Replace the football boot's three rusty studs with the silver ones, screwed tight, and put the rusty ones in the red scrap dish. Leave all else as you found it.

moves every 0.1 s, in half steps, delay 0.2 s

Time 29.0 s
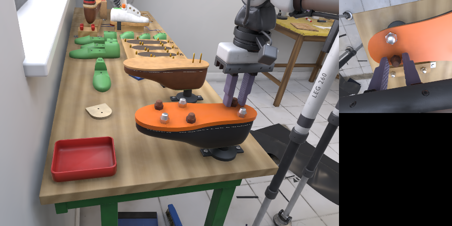C532 R543571377500600500403500477025e608511315

R500500502500620500500
R500500500500622500500
R500500498500622500500e485548494
R500500500500622500500e492526497
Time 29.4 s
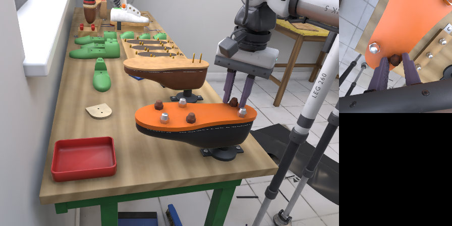C532 R543571377500600500417500556025e605521313

R500500502500620500500e498508498
R500500500500620500500e500504498
R500500500500622500500e504498498
R500500500500622500500
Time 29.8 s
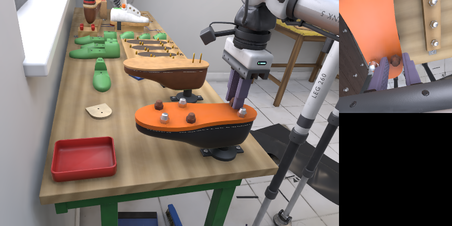C532 R543571377500600500485500599025e603527312

R500500500500620500500e502490502
R500500500500620500500
R500500500500622500500e498504500
R500500502502622500500e500502500
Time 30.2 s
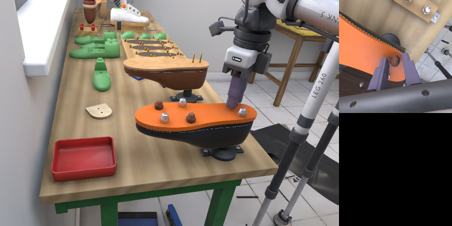C532 R543571377500600500563500577025e603527312

R500500500500622500500
R500500500500620500500e502490502
R500502500500622500500
R500500498500620500500e502492502
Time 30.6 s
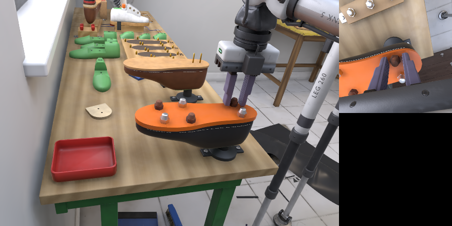C532 R543571377500600500600500504025e603528312

R500500500500622500500e500500500
R500500500500620500500e502496500
R500500502500622500500e500498500
R500500500500616500500
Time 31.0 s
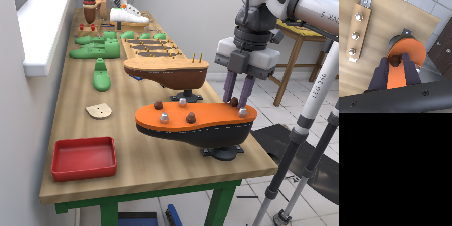C532 R543571377500600500570500429025e604527312

R500500500500594500500e494510501
R500500500500568500482e498504500
R500500500500542500500
R500500500500524500500
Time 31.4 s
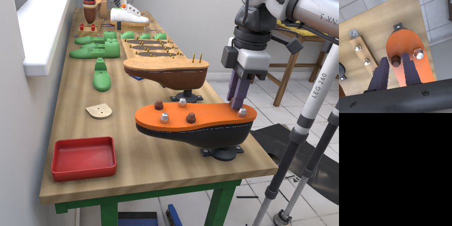C532 R543571377500600500506500400025e603529312

R500500500500510500500e502496500
hold
hold
hold
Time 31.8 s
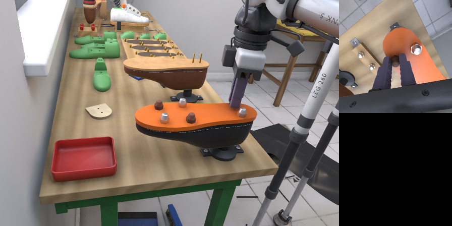C532 R543571377500600500490500400015e603529312

hold
R500500500500454500500
R500500500500408500500
R500500500500380500500
R500500500500380500500
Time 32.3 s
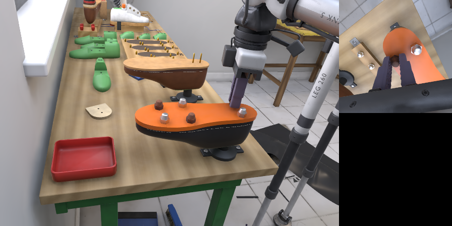C532 R543571377500600500500500400015e603527312

R500500500500378500500
R500500500500378500500
R500500498500378500500e509468509
R500500498500380500500e505482505
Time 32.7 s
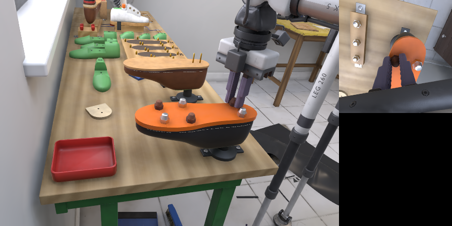C532 R543571377500600500573500432015e606518313

R500500498500380500500e502498500
R500500498500378500500e502498500
R502500498500378500500e500504500
R502500498500378500500e502500500
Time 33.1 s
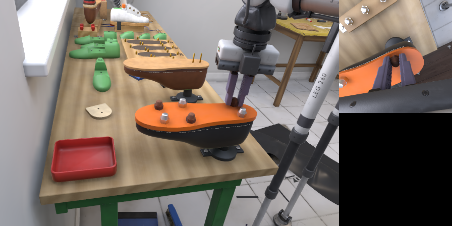C532 R543571377500600500600500508015e608514314

R502500498500380500500e502504498
R502500500500380498500e500498500
R502500500500378498500e500502498
R502500500500378500500e502500500
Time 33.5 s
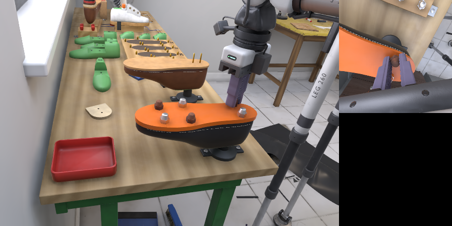C532 R543571377499600500561500580015e608514314

R502500500500378500500e502504498
R502500500500380500500e502500500
R502500500500380500500e500504498
R502500500500380500500e502498500
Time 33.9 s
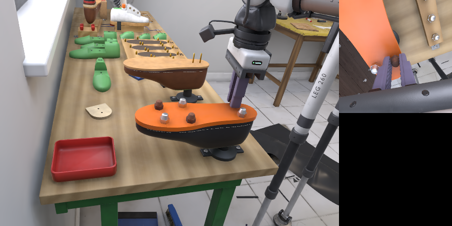C532 R543571377500600500481500598015e608513315

R502500500500378500500e500502498
R502500500500378500500e502498500
R502500502500378500500e500504498
R502500502500382500500e500500500
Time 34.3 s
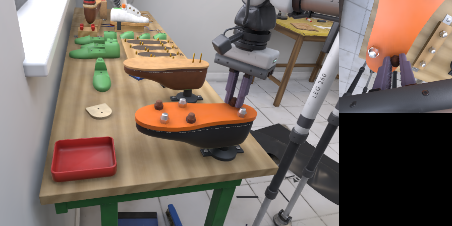C532 R543571377500600500415500553015e608513315

R502500502500400500500
R500500500500424500510
R500500500500456500500
hold
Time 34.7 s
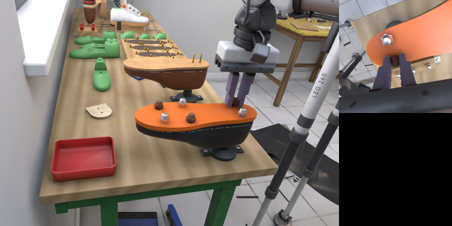C532 R543571377500600500403500477015e608513315

hold
hold
hold
R500500500500508500500
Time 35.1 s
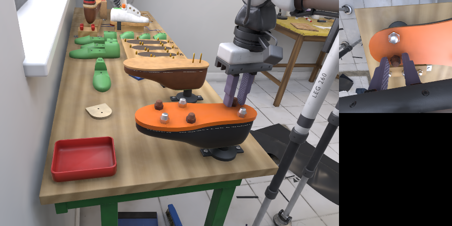C532 R543571377500600500409500458025e609510316

R500500500500546500500
R500500500500590500500e488544487
R500500500500616500500
R500500502500620500500
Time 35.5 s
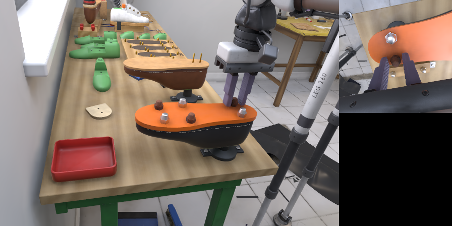C532 R543571377500600500403500477025e608511315

R500500502500620500500e483550490
R500500502500620500500
R500502500500622500500
R500500500500622500500e492524497
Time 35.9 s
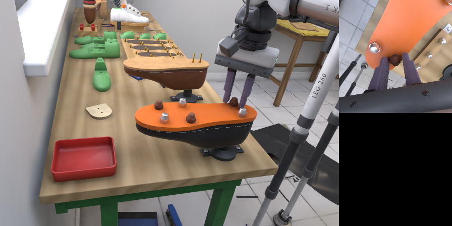C532 R543571377500600500417500556025e605521313

R500500500500622500500e498508498
R500500500500620500500e498502500
R500500500500620500500e502496500
R500500500500622500500
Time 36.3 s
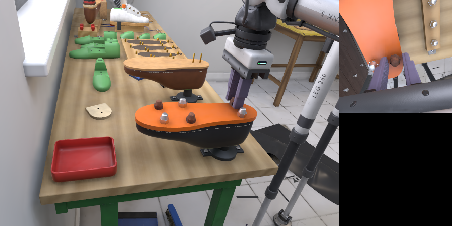C532 R543571377500600500486500599025e603527312

R500500498500622500500e504494499
R500502500500622500500e500500500
R500500500500620500500e504490499
R500500502500620500500e500498500
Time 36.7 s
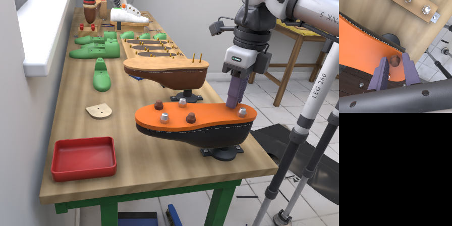C532 R543571377500600500564500577025e603528312

R500500500500620500500e500500500
R500500500500622500500e502498500
R500498500500622500500
R500500500500622500500e502496500
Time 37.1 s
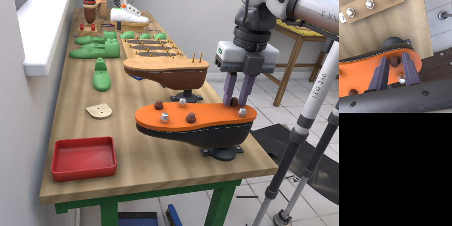C532 R543571377500600500600500505025e603527312

R500500500500620500500e500500500
R500500498500620500500e504494499
R500500500500622500500e500500500
R500500500500618500500
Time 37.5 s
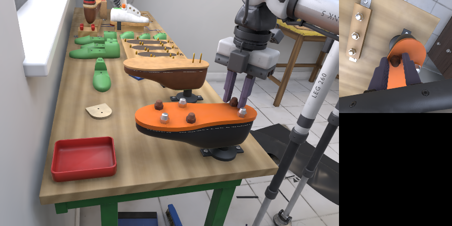C532 R543571377500600500571500429025e603527312

R500500500500594500500e496508501
R500500500500568500482e504488501
R500500500500542500500
R500500500500524500500
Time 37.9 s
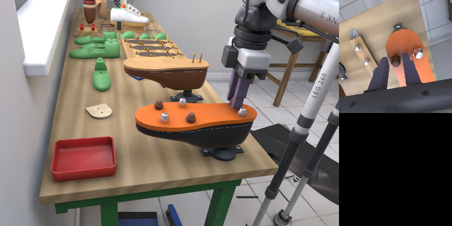C532 R543571377500600500506500400025e603528312

R500500500500510500500
hold
hold
hold
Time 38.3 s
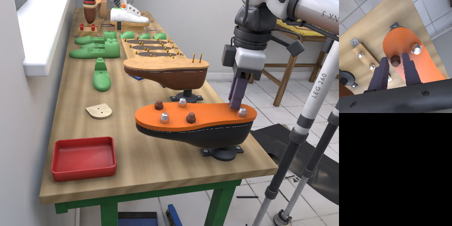C532 R543571377500600500490500400025e604527312

hold
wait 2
R500500500500454500500e506478503
R500500500500408500500
R500500500500380500500
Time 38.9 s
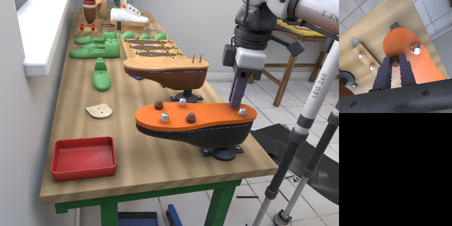C532 R543571377500600500490500400015e604527312

R500500500500378500500
R500500500500378500500e516444514
R500500500500380500500e509466509
R500500498500380500500e505484505
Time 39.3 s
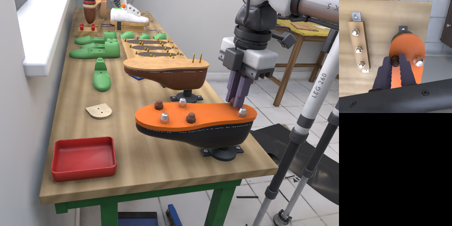C532 R543571377500600500558500418015e606519313

R500500498500378500500e500502500
R500500498500378500500e500500500
R500500500500378500500e500502498
R502500500500380500500e502496500
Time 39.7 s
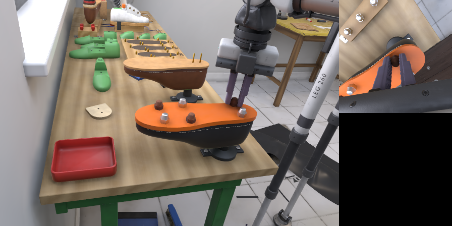C532 R543571377500600500599500488015e608514314

R502500500500380500500e500502500
R502500498500378500500e502498500
R502500500500378500500e500504498
R502500500500378500500e502498500
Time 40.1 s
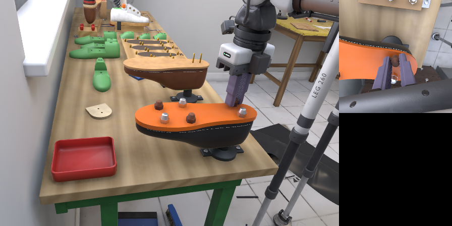C532 R543571377500600500576501565015e608514314

R502500500502380500500e502502500
R502500500502380500500e504498499
R502500500500378500500e500504498
R502500500500378500500e502498500
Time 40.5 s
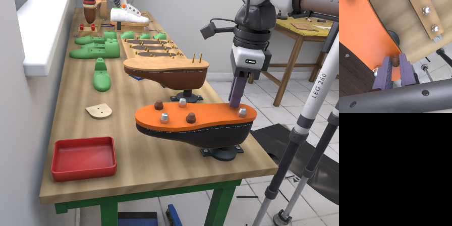C532 R543571377500600500503500600015e608514315

R502500500500378500500e500502500
R502500500500380500500e502496502
R502500500500380500500e500502500
R502500502500378500500e500498500
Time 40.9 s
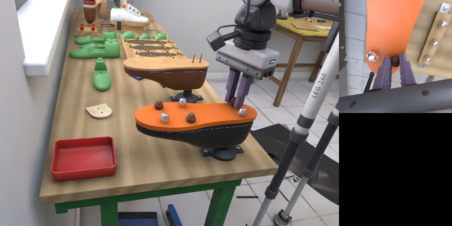C532 R543571377500600500428500569015e608513315

R502500500500382500500
R502500500500400500500
R500500500500422500510
R500500500500456500500
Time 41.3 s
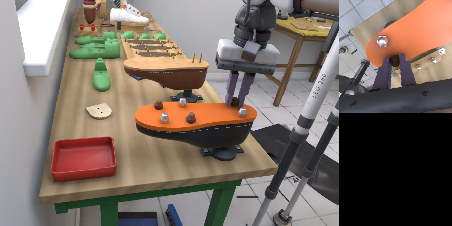C532 R543571377500600500400500493015e608512315

R500500500500482500500
hold
hold
hold
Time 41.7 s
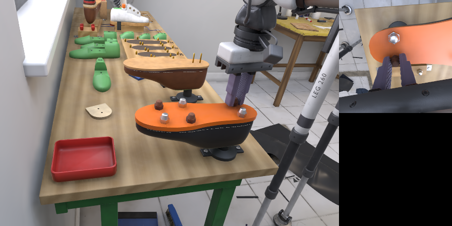C532 R543571377500600500409500458022e610507317

R500500500500508500500
R500500500500546500500e493528489
R500500500500588500500
R500502502500614500500
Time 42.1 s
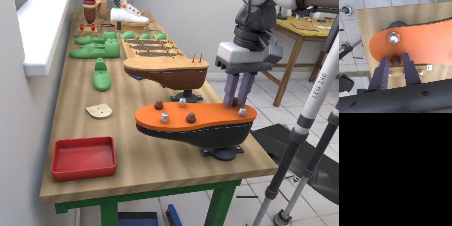C532 R543571377500600500408500462025e610507317

R500502500500614500500
R500500500500592500500
R500500500500566500482e489532493
R500500502500542500500
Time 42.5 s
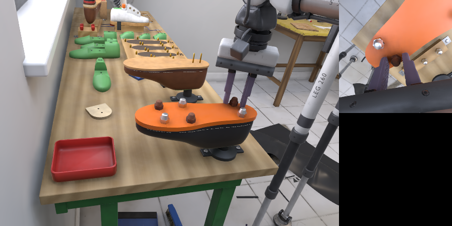C532 R543571377500600500406500534025e607516314

R500500500500524500500
R500500500500510500500
hold
R500500500
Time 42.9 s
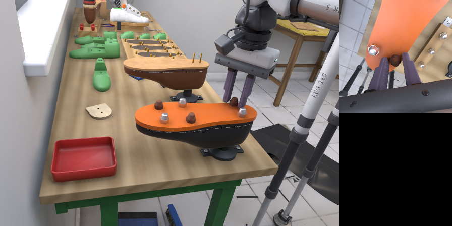C532 R543571377500600500418500558023e606520313

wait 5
R500498500
R500492500500498500500
R500486500
R500488500
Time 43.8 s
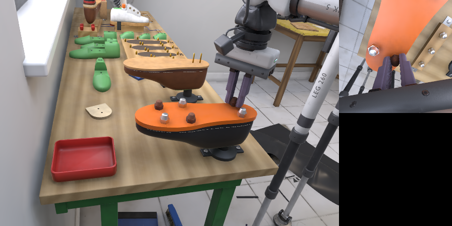C532 R543571377500600500418500558015e605521313

hold
hold
hold
R496480499
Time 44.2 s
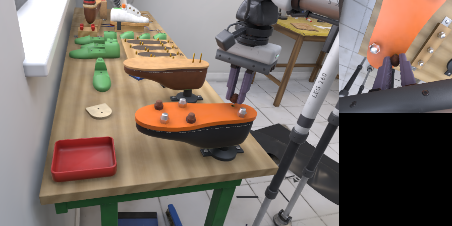C532 R543569377500600500418500557015e606519313

R485462494
R453456482500492500500
R422466472500484500500
R401480464500478500500
R396488461498476500500e444496523
